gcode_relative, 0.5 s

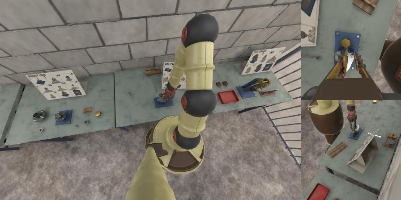R 386 -28 102, 0 -1 -100, -98 -21 0, 22. Base. Camera 35 182 1023, 37 -5 -93, -12 -99 0

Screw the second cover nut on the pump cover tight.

G91 G1 X-0.4 Y1.9 Z-0.2 A0.2 B0.3 C62.4 S20.2
